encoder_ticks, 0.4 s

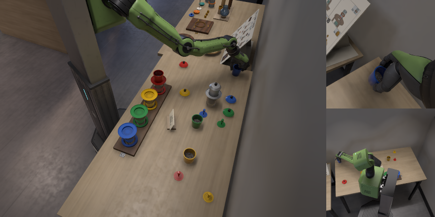R joints 37 22 46 -52 30, 640 -434 45, 0 0 -100, 78 -63 0, 50, tips 15 13 124, 24 78 126, 6 78 126, -10 41 66. Torso joints 785. Base. Camera -367 -930 900, 41 49 -77, 77 -64 0
2466,2300,2569,1458,2393,50,15,13,124,24,78,126,6,78,126,-10,41,66,785,0,0,2048

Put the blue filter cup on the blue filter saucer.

2466,2300,2570,1457,2393,33,15,18,123,24,74,125,6,75,124,-10,41,65,785,0,0,2048
